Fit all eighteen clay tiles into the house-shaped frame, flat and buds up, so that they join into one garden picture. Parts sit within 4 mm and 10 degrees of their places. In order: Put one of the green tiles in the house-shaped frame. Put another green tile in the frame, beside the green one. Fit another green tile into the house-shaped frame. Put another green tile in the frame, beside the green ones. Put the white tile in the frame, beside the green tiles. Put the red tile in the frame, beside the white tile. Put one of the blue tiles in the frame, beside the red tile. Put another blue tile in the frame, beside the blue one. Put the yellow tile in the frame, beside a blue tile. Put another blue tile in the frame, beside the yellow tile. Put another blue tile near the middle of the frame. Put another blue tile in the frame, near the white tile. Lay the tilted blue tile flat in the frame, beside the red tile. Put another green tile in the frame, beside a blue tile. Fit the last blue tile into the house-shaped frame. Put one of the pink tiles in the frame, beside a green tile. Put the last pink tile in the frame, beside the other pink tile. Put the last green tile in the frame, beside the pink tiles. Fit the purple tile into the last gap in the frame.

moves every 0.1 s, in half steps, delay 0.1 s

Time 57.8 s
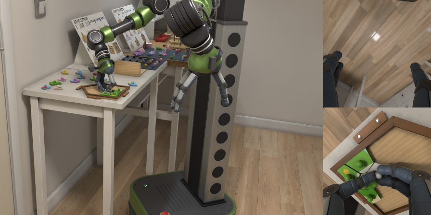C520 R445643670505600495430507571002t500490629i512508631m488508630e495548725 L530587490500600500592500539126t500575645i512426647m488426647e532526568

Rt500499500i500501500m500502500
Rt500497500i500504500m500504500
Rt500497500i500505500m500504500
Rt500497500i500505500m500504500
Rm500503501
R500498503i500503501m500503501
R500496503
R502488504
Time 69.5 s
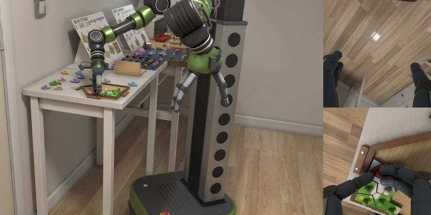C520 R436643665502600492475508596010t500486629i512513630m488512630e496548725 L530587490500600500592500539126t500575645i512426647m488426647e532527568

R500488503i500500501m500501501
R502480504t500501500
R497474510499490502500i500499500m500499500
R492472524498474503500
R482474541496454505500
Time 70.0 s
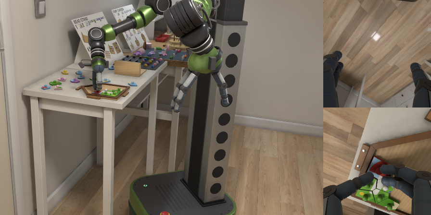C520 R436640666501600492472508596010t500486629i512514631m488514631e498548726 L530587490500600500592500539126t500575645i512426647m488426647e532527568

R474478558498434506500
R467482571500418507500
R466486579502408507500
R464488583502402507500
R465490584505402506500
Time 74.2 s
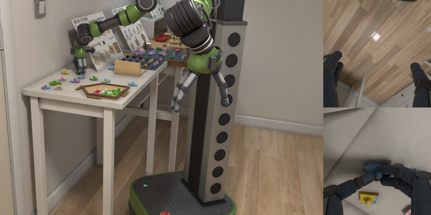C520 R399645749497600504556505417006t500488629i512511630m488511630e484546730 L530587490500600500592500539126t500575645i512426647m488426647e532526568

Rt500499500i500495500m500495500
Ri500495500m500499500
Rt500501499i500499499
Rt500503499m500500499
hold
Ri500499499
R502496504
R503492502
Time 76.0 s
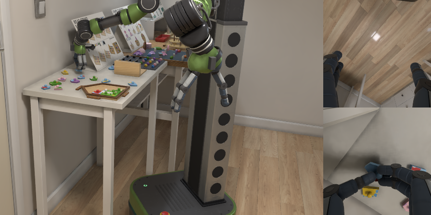C520 R399640749497600504555505417002t500489629i512509630m488509630e487547729 L530587490500600500592500539126t500575645i512426647m488426647e532526568

R520470453500552513500
R526474435498570513500
R532480424495582514500
R532484419490588513500
R532486417487590510500
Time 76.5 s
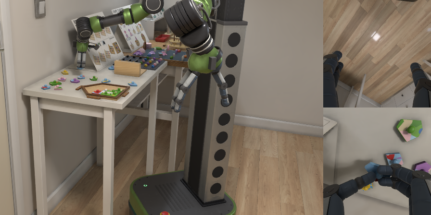C520 R403634737490599506513507401002t500490629i512509630m488509630e491547727 L530587490500600500592500539126t500575645i512426647m488426647e532526568

R533490415485592506500
R533492415483592502500
R533494415482592501500
R533496415481592498500
R533498415480592497500
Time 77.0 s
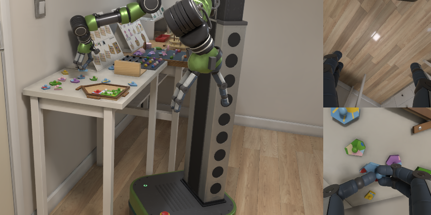C520 R410632718487599503448496415002t500490629i512509630m488509630e487547724 L530587490500600500592500539126t500575645i512426647m488426647e532526568

R533498415479592494500
R533498415479592492500
R533500415480592490500
R532502414481592488500
R532504414482592487500
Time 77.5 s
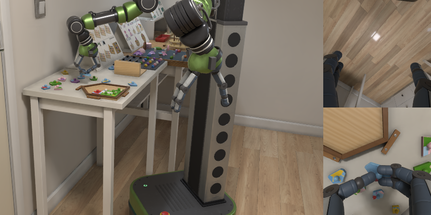C520 R417632700491600498406490467002t500490629i512509630m488509630e483546722 L530587490500600500592500539126t500575645i512426647m488426647e532527568

R533506415486594485500
R533508415488594483500
R533510415490592483500
R530512420494588485500
R528516426498580486500
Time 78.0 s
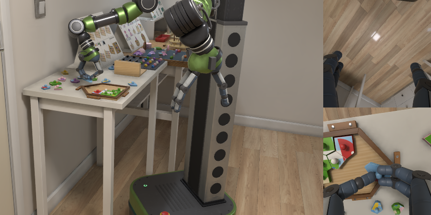C520 R424634681498600495406500534002t500490629i512509630m488509630e482546721 L530587490500600500592500539126t500575645i512426647m488426647e532527568

R523520440500568487500
R517522453501552488500
R509524472500534493500
R505524486
hold
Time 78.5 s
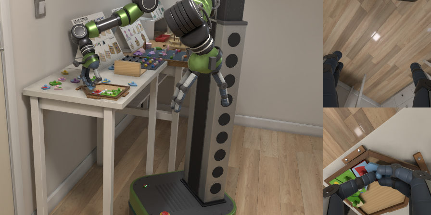C520 R428638670505600496428506569002t500490629i512509630m488509630e483545719 L530587490500600500592500539126t500575645i512426647m488426647e532527568

R500508500
hold
hold
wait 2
R500500503500500503500
R498504503502500504500
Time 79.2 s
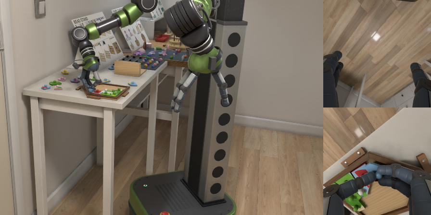C520 R428640669505600495429507570002t500490629i512509630m488509630e482545719 L530587490500600500592500539126t500575645i512426647m488426647e532527568

R499506504502500504500
R500508503
R502508501
R501506498
R500504497
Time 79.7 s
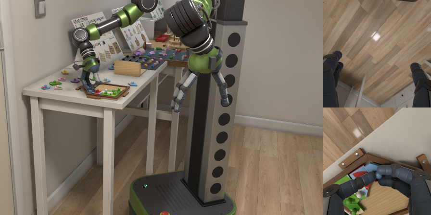C520 R428642670503600496428505570002t500490629i512509630m488509630e482545718 L530587490500600500592500539126t500575645i512426647m488426647e532527568

R501504498
R501504498
R502504501
hold
hold
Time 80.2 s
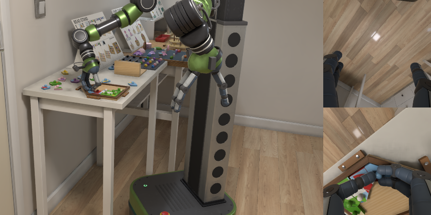C520 R428643669503600496429504570002t500490629i512509630m488509630e481545718 L530587490500600500592500539126t500575645i512426647m488426647e532527568

hold
Rt500501500i500499500
Rt500500499i500499500m500499500
Rt500498500i500502500m500502500
Rt500497500i500503500m500503500
R502500501m500503500
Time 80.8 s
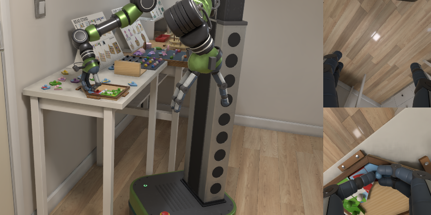C520 R428643669503600496429505570005t500488629i512510630m488510630e481545718 L530587490500600500592500539126t500575645i512426647m488426647e532527568

Rt500498500
R502498501
R500496503i500501500m500501500
R500488503
R500480503i500501500m500501500
R503472512496496505500i500501500m500501500
R507466530493488510500
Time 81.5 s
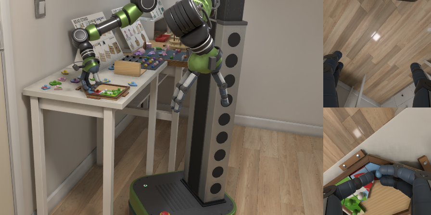C520 R428641669503600496429505570009t500486629i512512630m488512630e481545718 L530587490500600500592500539126t500575645i512426647m488426647e532527568

R514466558491476516500t500500501
R520470587491464518500
R524478608496454519500
R526486619501448518500
R527494625506444512500
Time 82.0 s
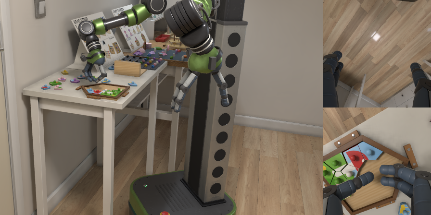C520 R430635681493599490417500555010t500486630i512513631m488513630e494548726 L531587490500600500592500539126t500575645i512426647m488426647e532527568

R526502626514444505500
R524508622515446496500
R521514613517450490500
R519518599514456485500
R515522581513464482500
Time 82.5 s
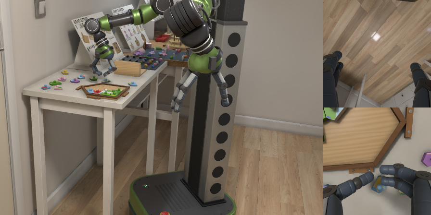C520 R436635707493600494402494518010t500486630i512513631m488513630e501548729 L530587490500600500592500539126t500575645i512426647m488426647e532526568

R510524557509474484500
R505524536507484488500
R503518520
hold
hold
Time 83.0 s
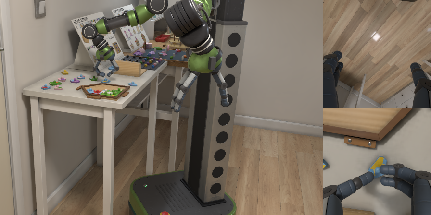C520 R438640719504600499400504500010t500486630i512513631m488513630e496548728 L530587490500600500592500539126t500575645i512426647m488426647e532526568

hold
R503508502
R503516502501498498500
R503522502
R500522503
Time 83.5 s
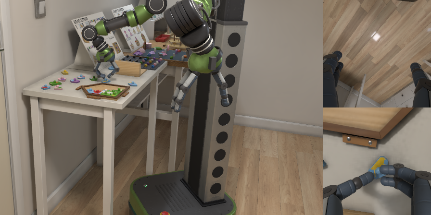C520 R439642719505600500400505499010t500486630i512513631m488513630e495548728 L531587490500600500592500539126t500575645i512426647m488426647e532526568

R502516501
R502512501
hold
hold
hold
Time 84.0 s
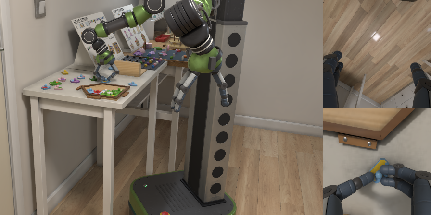C520 R439645719505600500400505499009t500486629i512513630m488513630e493547728 L530587490500600500592500539126t500575645i512426647m488426647e532526568

hold
R500502503t500504500i500496500m500496500
Rt500505500i500495500m500495500
hold
Rt500499500i500495500m500495500
Ri500495500m500499500
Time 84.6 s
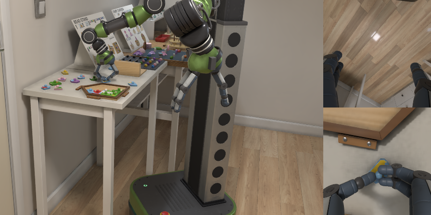C520 R438645719505600500400505499002t500490629i512510631m488509631e493547728 L530587490500600500592500539126t500575645i512426647m488426647e532526568

Rt500501499i500499499
Rt500503499m500500499
hold
Ri500499499
R500498503t500502500
R500494503
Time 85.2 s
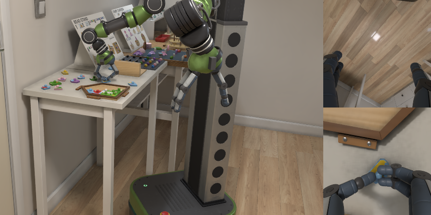C520 R438645719505600500400505499002t500490629i512509630m488508630e493547728 L530587490500600500592500539126t500575645i512426647m488426647e532526568

R500486503
R502482501
R503484502
hold
hold
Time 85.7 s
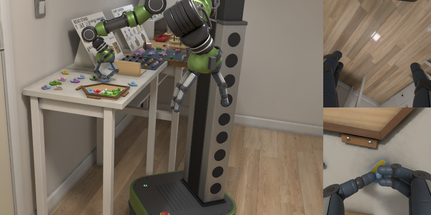C520 R439642719505600500400505499002t500490629i512509630m488508630e494548728 L530587490500600500592500539126t500575645i512426647m488426647e532526568

hold
R499500502
hold
R499494502499500502500
R499486502499498502500
R494478498499488504500
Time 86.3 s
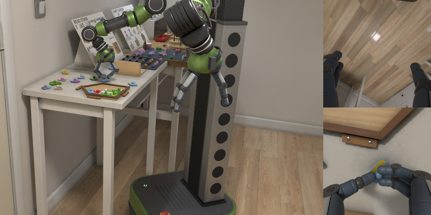C520 R438642719505600500400505499002t500490629i512509630m488508630e494548728 L530587490500600500592500539126t500575645i512426647m488426647e532526568

R486476492498470509500
R476480482499446512500
R466484475502424514500
R459486467504408515500
R457488463506398515500
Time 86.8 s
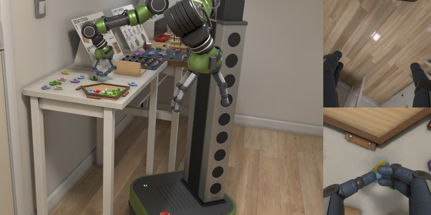C520 R435638716499600500404499472002t500490629i512509630m488508630e496548727 L531587490500600500592500539126t500575645i512426647m488426647e532526568

R460490460508394513500
R464492458510394513500
R471494456512394511500
R476496455513392510500
R480498453514392508500
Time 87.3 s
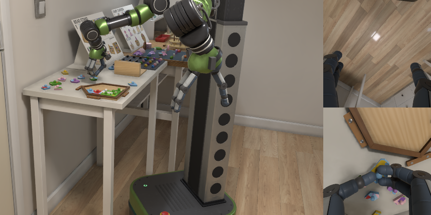C520 R426636707488599501451495413002t500490629i512509630m488508630e496548726 L530587490500600500592500539126t500575645i512426647m488426647e532526568

R484498451514392505500
R489500447515392504500
R495500446513392502500
R501502446514392501500
R503504445514392498500
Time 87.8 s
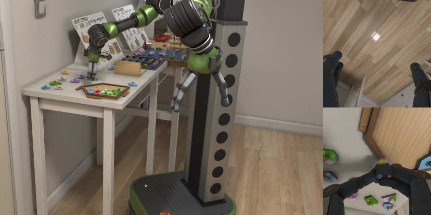C520 R422636696485599500529505404002t500490629i512509630m488508630e500548727 L530587490500600500592500539126t500575645i512426647m488426647e532527568

R506506445512396497500
R509506447512404494500
R512508454509416492500
R511510461507432490500
R510512473506450492500
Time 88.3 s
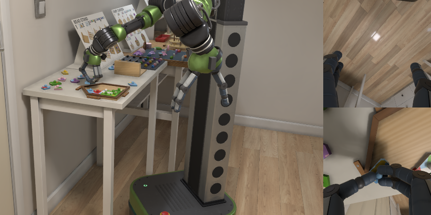C520 R423637684489599500586510451002t500490629i512509630m488508630e503548729 L530587490500600500592500539126t500575645i512426647m488426647e532527568

R506516485504470495500t500502498i500499500m500499500
R505514494502484497500
hold
R502502501498498499500
hold
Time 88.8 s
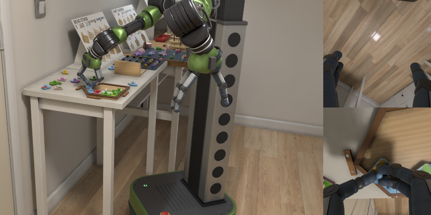C520 R425640680493600502596507473002t500490629i512509631m488508631e502548728 L530587490500600500592500539126t500575645i512426647m488426647e532526568

hold
hold
R500500503
R502502501
R502506501500502500500
R502508501
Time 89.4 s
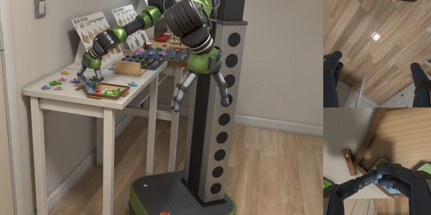C520 R425640680493600501596507473002t500490629i512509631m488508631e502548728 L530587490500600500592500539126t500575645i512426647m488426647e532527568

R502508501
R500508500
hold
R498504499500502500500
R500504500
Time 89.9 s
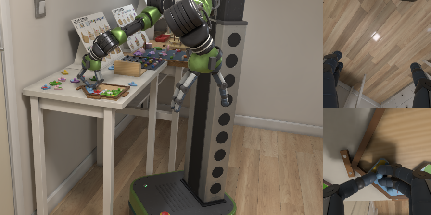C520 R425642680493600501596507472002t500490629i512509631m488508631e501548728 L530587490500600500592500539126t500575645i512426647m488426647e532527568

hold
R500504503
hold
hold
hold
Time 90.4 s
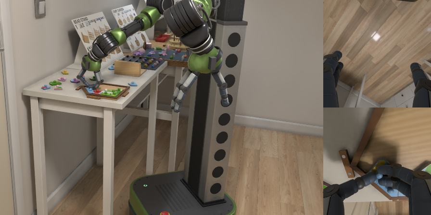C520 R424643679493600501596507472001t500490628i512509631m488508631e500548727 L530587490500600500592500539126t500575645i512426647m488426647e532526568

Rt500501500i500499500m500499500
Rt500500501i500499500m500500501
Rt500498500i500502500m500502500
Rt500497500i500503500m500503500
Ri500503500m500503500
Rm500503500
Ri500502500
Ri500502501
R502498501i500502501m500502501
R502494501i500502501
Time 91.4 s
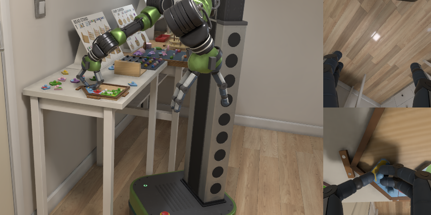C520 R424643680493600501596507472008t500487629i512512630m488512630e500548727 L530587490500600500592500539126t500575645i512426647m488426647e532527568

R500488503
R500480503
R494472515497504500500
R479468534498510499500t500499500i500500499
R459470565500518500500i500499500
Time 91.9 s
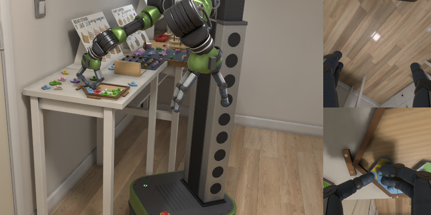C520 R424640680493600501596507471009t500487629i512514631m488513631e501548728 L530587490500600500592500539126t500575645i512426647m488426647e532527568

R441474593500528500500
R428480613500534500500
R420486625501538498500
R415490631501540498500
R414494633501540498500
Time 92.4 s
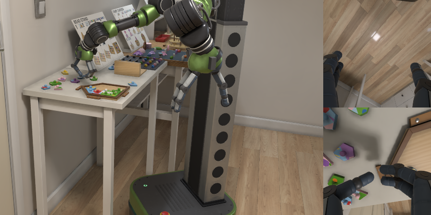C520 R412635698494600501588506453010t500486629i512513631m488513631e501548728 L530587490500600500592500539126t500575645i512426647m488426647e532526568

R415500634500540500500
R414504636502540501500
R417508632503540500500
R419510626503538500500
R428514613503534500500
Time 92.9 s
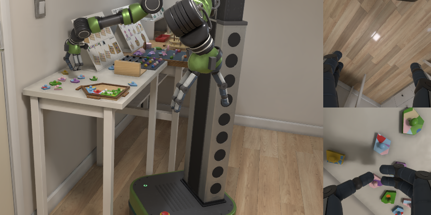C520 R394635726496600502571504430010t500486629i512513631m488513631e487547726 L530587490500600500592500539126t500575645i512426647m488426647e532526568

R440520595500528500500
R456522569500520500500
R472520544502514501500
R486516525
R496508512
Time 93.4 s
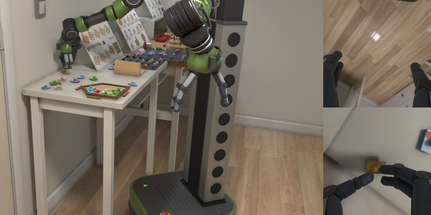C520 R382640745497600503556504417010t500486629i512513631m488513631e468542729 L530586490500600500592500539126t500575645i512426647m488426647e532526568

hold
R500498503500500500500
hold
hold
R500508500
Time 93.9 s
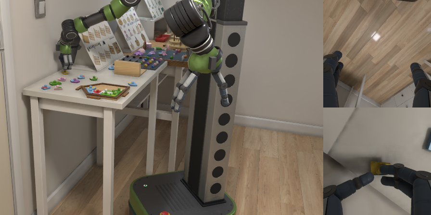C520 R381641746497600504555505416010t500486629i512513631m488513631e466541729 L530587490500600500592500539126t500575645i512426647m488426647e532526568

R500514500
R500520500
R502518501
R502516501
R500510503
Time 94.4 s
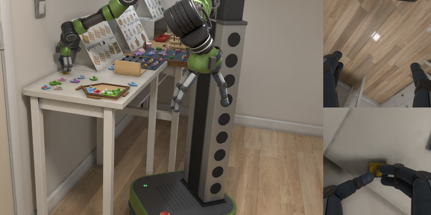C520 R381644746497600504555505416010t500486629i512513631m488513631e463539729 L530587490500600500592500539126t500575645i512426647m488426647e532526568

R500506503
hold
hold
Ri500501500
Rm500500499
